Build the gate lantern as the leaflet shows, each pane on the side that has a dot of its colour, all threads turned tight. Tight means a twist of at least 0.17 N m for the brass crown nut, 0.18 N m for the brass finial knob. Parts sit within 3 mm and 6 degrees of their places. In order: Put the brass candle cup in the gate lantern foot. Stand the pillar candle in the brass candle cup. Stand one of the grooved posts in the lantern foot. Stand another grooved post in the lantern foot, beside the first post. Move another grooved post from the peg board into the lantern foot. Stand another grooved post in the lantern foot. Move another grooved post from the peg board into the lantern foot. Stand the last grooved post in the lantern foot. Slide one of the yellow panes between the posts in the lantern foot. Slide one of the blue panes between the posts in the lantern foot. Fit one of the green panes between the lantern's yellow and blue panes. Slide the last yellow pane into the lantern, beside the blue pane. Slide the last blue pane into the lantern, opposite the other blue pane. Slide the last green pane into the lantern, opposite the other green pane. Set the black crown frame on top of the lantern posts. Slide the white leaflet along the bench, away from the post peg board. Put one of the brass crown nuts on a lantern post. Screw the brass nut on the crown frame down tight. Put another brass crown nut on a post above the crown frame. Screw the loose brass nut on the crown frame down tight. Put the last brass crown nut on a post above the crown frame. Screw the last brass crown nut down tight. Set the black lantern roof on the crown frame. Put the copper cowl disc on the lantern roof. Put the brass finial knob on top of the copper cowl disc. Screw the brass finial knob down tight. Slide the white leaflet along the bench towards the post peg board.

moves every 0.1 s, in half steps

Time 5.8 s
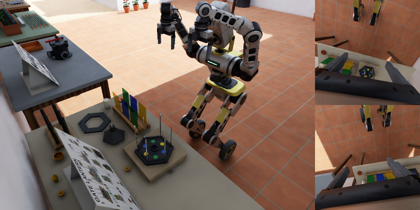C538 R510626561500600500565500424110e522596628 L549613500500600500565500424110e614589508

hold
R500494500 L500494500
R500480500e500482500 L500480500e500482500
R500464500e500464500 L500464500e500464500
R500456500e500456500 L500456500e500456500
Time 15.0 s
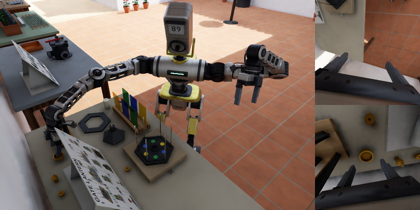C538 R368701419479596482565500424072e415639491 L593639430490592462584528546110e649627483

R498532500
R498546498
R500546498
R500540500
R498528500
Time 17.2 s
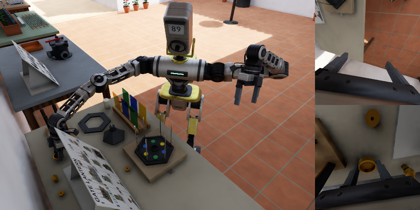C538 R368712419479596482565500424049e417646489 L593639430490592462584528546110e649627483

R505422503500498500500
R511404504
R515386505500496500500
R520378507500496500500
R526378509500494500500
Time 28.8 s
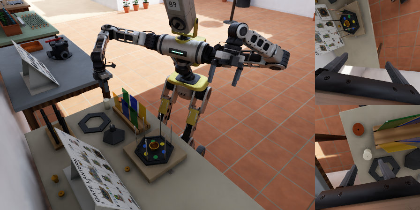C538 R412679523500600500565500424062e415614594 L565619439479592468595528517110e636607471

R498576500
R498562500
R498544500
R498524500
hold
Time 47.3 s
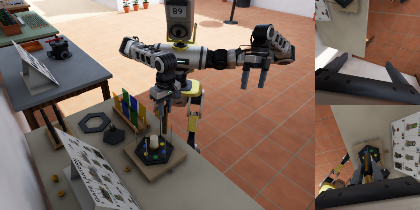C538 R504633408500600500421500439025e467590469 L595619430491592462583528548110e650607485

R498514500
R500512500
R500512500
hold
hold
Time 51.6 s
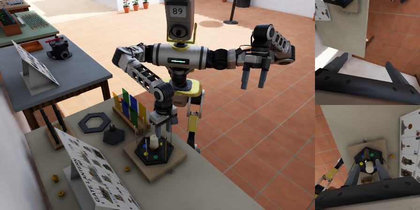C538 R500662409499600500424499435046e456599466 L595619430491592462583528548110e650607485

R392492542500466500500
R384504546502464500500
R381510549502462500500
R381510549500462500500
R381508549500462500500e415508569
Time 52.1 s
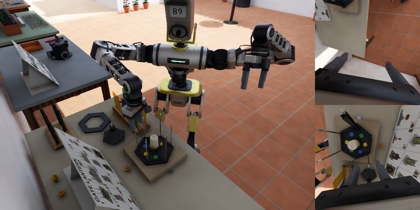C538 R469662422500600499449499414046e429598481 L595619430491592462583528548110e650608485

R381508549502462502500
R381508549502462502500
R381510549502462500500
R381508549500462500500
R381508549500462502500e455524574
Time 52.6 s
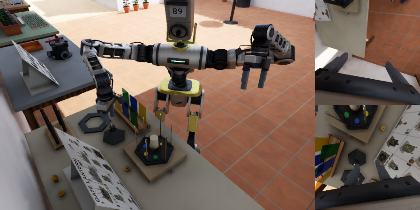C538 R440664433500600500479500402046e410604502 L595619430491592462583528548110e650607485

R381508549500462502500e463524572
R381508547500462500500e470526567
R381508547502462500500e477524561
R381508549502462502500
R383508548500462502500
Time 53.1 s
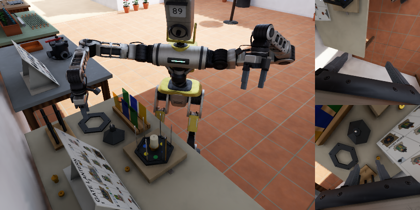C538 R405666448500600500518500402046e402610520 L595619430491592462583528548110e650607485

R381510549500462500500
R381508547500460500500
R382508546500460502500
R390508545500464502500
R403506538500468502500
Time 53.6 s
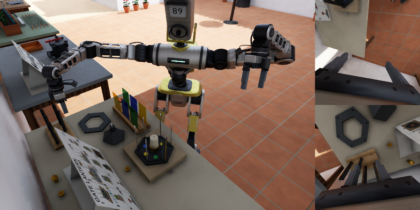C538 R373669461501600500551500414046e400616528 L595619430491592462583528548110e650607485

R424504528500476502500
R447504520500482502500e502492491
R471502509e503492495
R490498502
hold
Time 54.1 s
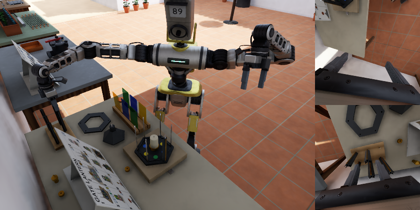C538 R361669466500600500562500421046e400615526 L595619430491592462583528548110e650608485

hold
R500520498500498500500
R500542498
R500556498
R500560500
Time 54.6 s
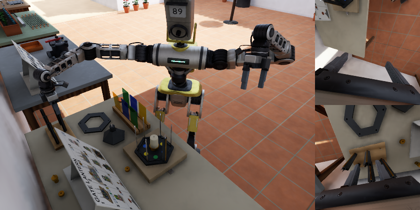C538 R361677465500600500563500422046e400617526 L595619430491592462583528548110e650607485

R500552500
R500538500
R500518498
R500506500
hold
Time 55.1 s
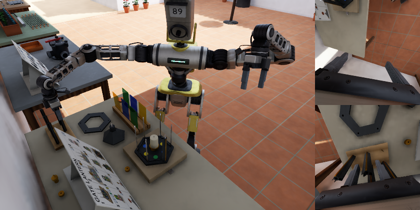C538 R361685465500600500563500422046e400619525 L595619430491592462583528548110e650607485

hold
R500498500500500500460
R500500500500500500460
R500500500500500500471
hold
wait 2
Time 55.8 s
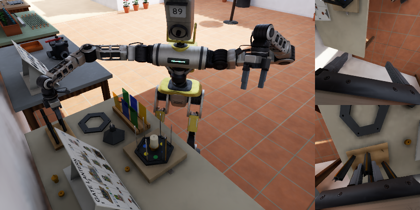C538 R361685465500600500563500422025e400619525 L595619430491592462583528548110e650607485

R500478500
R502452500
R506430497500504500500
R515422491500510500500
R546428475500528500500
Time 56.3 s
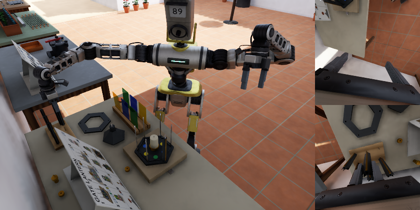C538 R362672465500600500560500420025e400616526 L595619430491592462583528548110e650607485

R578442461502546500500
R597454453502558500500e504476491
R605462450500564498500e505476485
R607464450500566498500e508476478
R606464448500566498500e512470465
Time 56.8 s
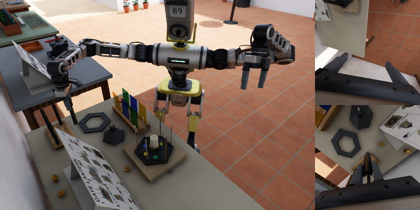C538 R387659453500600500512500401025e401611523 L595619430491592462583528548110e650607485

R606464448500566500500
R606464448500566500500
R604464448500566500500
R604466448500566498500
R607464450498566498500e536458442
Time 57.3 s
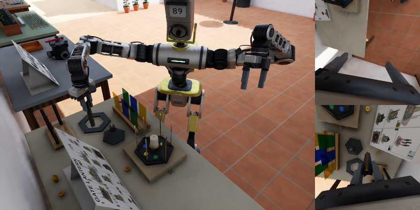C538 R416650438500600500453500412025e407602510 L595619430491592462583528548110e650607485

R607464450498566500500
R604464448500566500500
R604464448500566500500
R604464448500566500500
R605464450500566500500
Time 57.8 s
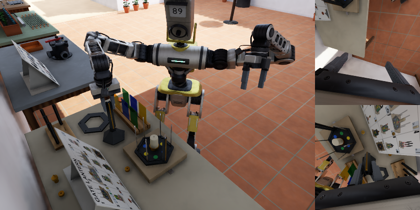C538 R444640425500600501411500455025e422591493 L595619430491592462583527548110e650607485

R604464448500566500500e581466442
R604464448498564500500e589470445
R606464448498564500500e596478448
R605466450498564500500
R593480454500558500500
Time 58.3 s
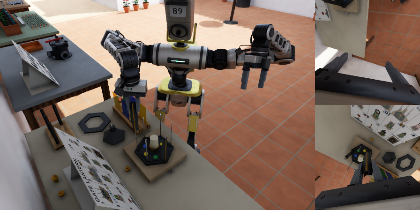C538 R475630410500600500402500519025e447585477 L595619430491592462583528548110e650607485

R579500463500548498500
R547522477500530498500
R517536491498512500500
R502528498
R498510500500500500500
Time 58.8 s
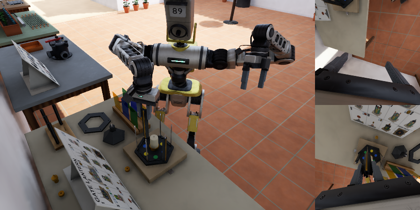C538 R484635405500600500407500537025e456588472 L595619430491592462583527548110e650607485

hold
hold
R498506498
R498514498
R500518498
R500516500
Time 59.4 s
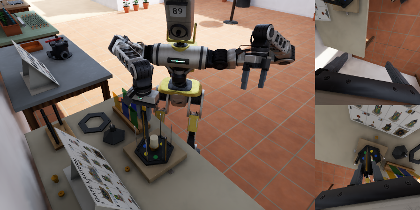C538 R484637405500600500407500537025e456589471 L595619430491592462583528548110e650607485

R500514500
R500510500
R500506500
hold
hold
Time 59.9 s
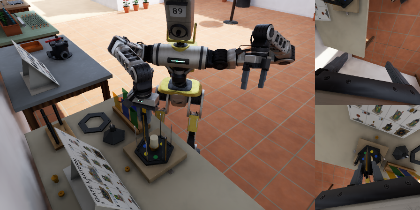C538 R484640405500600500407500537025e455589471 L595619430491592462583528548110e650607485

hold
R500522500
R500546500
R500570500
R500582500
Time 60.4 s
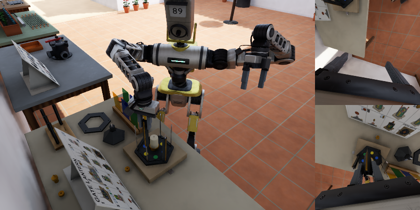C538 R484651405500600500407500537025e453592470 L595619430491592462583528548110e650607485

R500588500
R500590500e494530489
R500588500
R500580500
R500562500
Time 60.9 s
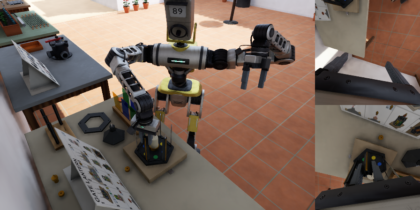C538 R484674405500600500407500537025e451601467 L595619430491592462583528548110e650607485

R500542500
R500522500
hold
hold
R500502498500500500517
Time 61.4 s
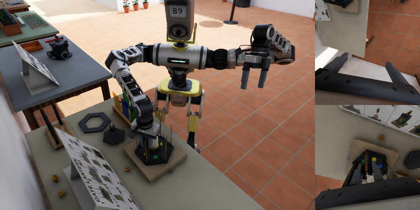C538 R484678405500600500407500537025e450604466 L595619430491592462583528548110e650607485

hold
hold
hold
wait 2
R500474500500500500504
R500448500
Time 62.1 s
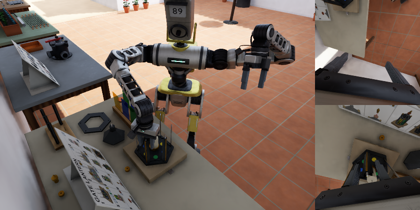C538 R484677405500600500407500537046e451603467 L595619430491592462583528548110e650607485

R496426503
R487420505500502500500
R448442514496508501500
R405474526494512503500
R380498534493514503500e419476556
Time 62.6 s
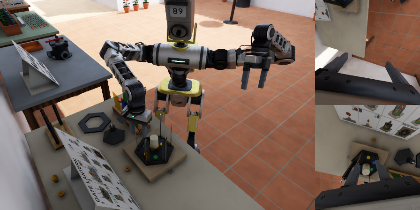C538 R476661407499600498409500540046e442595474 L595619430491592462583528548110e650607485

R376506535493514503500e414492561
R374508536493514505500e414512561
R374510536493514505500e418524562
R374508536493516505500e425528565
R374508536493516505500e437524565
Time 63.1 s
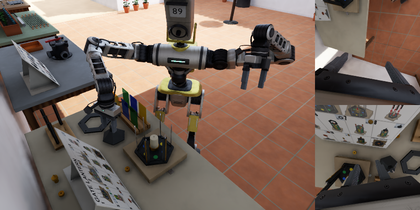C538 R439663418494599491416500554046e420597491 L595619430491592462583528548110e650607485

R374510536495514505500e445530563
R374510536495514505500e451534562
R372508536493516505500
R372508536493516505500
R374508536493514507500
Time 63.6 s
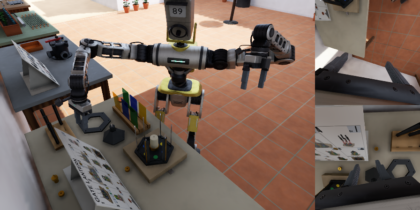C538 R408665426489598486423501564046e407605507 L595619430491592462583528548110e650607485

R374510536495514507500e477532543
R374510536495516507500e482532534
R374510536493516507500e487522527
R382508534493514507500e491514520
R396506532495512507500e496510509
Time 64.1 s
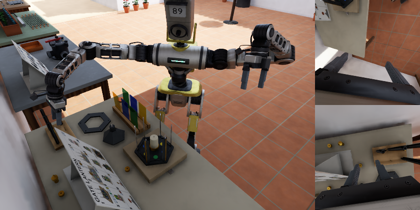C538 R371668437481596482434500575046e403612516 L595619430491592462583528548110e650607485

R419504523497510505500
R442502515497506505500
R471500505
R490500502
R500500500
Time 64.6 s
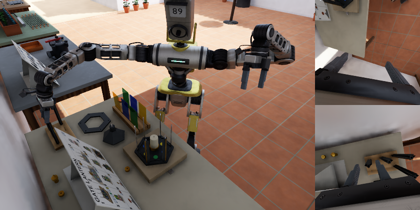C538 R358668441477595481437500578046e402613516 L595619430491592462583528548110e650607485

hold
hold
hold
R500522500500502500500
R500544500
R500558500
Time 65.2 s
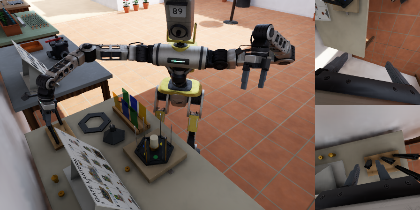C538 R358675441477595482438500578046e402615516 L595619430491592462583528548110e650607485

R500558500
R502550500
R502538500
R500520500
R500506500
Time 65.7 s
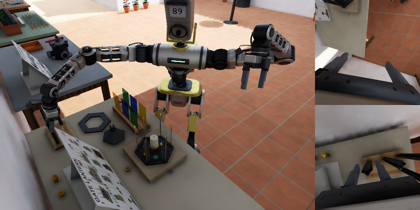C538 R358685441477595481438500578046e402618515 L595619430491592462583528548110e650607485

hold
R500500500
R500500500502500500460
R500500500502500500460
R500500500500500500471
hold
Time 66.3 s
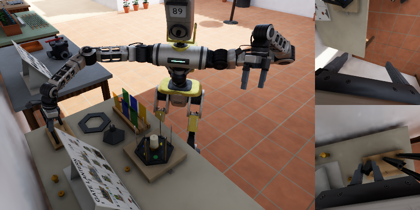C538 R358685441477596482438500578025e402618514 L595619430491592462583528548110e650607485

hold
hold
R500476500
R502452500
R506428499
R518420499
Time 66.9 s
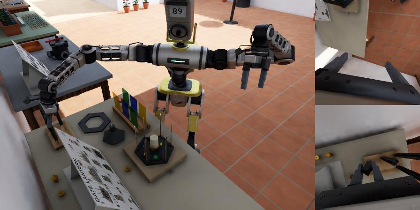C538 R358678441476595482438500578025e402616516 L595619430491592462583528548110e650607485

R555428500500494498500e499468527
R592444501500490500500e495478538
R614454501502488500500e496486533
R620460500502488498500
R622464500502488498500
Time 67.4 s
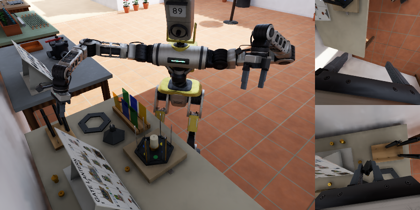C538 R382660441478596480432500573025e401611523 L595619430491592462583528548110e650607485

R622466500500488500500
R622466500500486500500
R622464500500486498500e508476486
R622464500502488498500e512466477
R622464500502488498500e517462468
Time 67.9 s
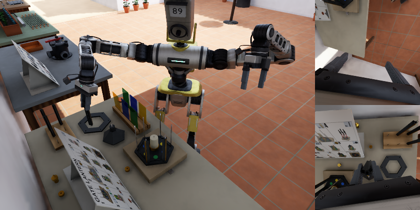C538 R414650441481595477424500565025e403605522 L595619430491592462583528548110e650607485

R624462499502486500500
R622464500500486500500
R622464500500488498500
R622464500500488498500e538450452
R622464500502486500500e547446448
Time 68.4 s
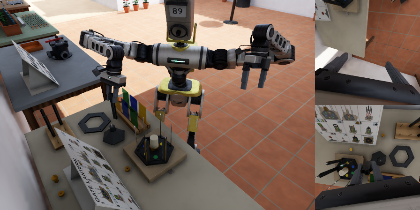C538 R444641441483596476417500556025e410594510 L595619430491592462583527548110e650607485

R622464500502486500500e553448447
R620462500500488498500
R620460500500488498500
R618456500500488498500
R616456499500488498500
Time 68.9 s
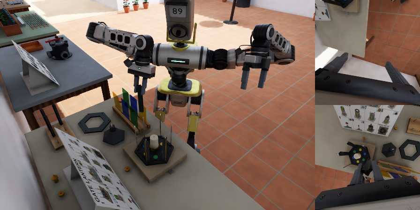C538 R479630441487596474411500545025e427581496 L595619430491592462583527548110e650607485

R606468501500488500500
R589488500500490500500e564474470
R555514500500494498500e537488481
R520534500
R502528500
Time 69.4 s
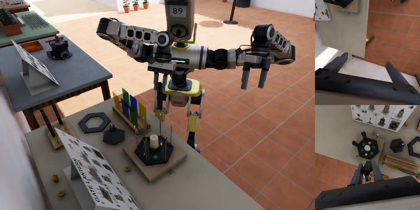C538 R499629441489596473408500539025e440576489 L595619430491592462583528548110e650607485

hold
hold
R500506502
R501510504498498502500
R500514502
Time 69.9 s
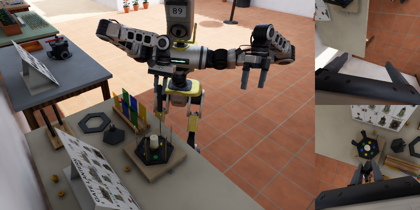C538 R499632442488595473407500538025e440576488 L595619430491592462583528548110e650607485

R500514502500500500500
R500514500
R498512500
R500510500
R500508500
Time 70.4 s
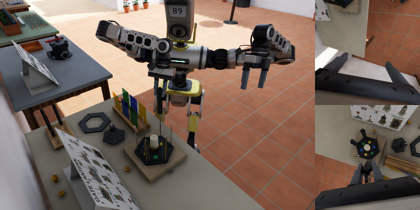C538 R499635442489596473408500538025e440577487 L595619430491592462583528548110e650607485

hold
R500502500
hold
hold
R494502503499500496500
R491504504497500494500
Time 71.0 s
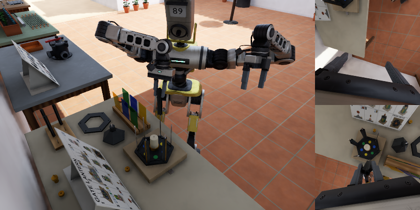C538 R498636442490596473408501538025e439578488 L595619430491592462583528548110e650607485

R491508504
R496510501
R498514500
R498514500
hold
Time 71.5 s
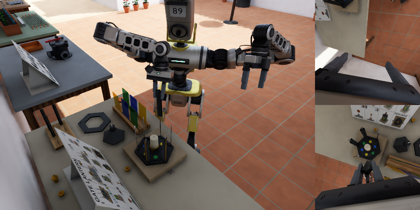C538 R498639442492595471408504538025e436579488 L595619430491592462583528548110e650607485

R496504501
hold
hold
R500510500503500506500
R504522499503500507500
R504538499
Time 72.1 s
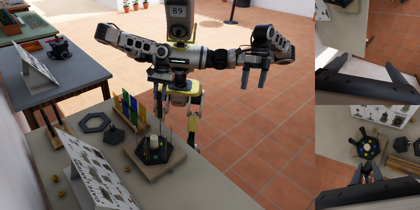C538 R498642442490595472408501538025e438580486 L595619430491592462583528548110e650607485

R500552500
R500568500
R500580500
R500586500500500502500e511526473
R500584500e513526473
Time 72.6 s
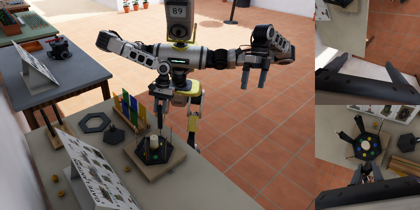C538 R499662442489596473408500538025e440586480 L595619430491592462583528548110e650607485

R500580500e511530473
R500572500e512530475
R500556500500500502500
R500538500
R500520500
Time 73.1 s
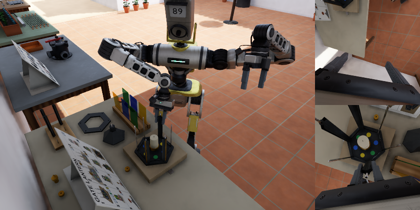C538 R499677442488595473408500538025e442593474 L595619430491592462583528548110e650607485

R498506500
hold
hold
R500504500500500500517
hold
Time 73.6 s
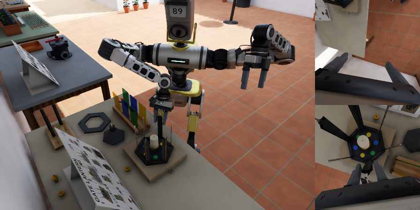C538 R499678442489595472408500538036e442593474 L595619430491592462583528548110e650607485

hold
hold
hold
hold
R500476500500500500504
R500450500
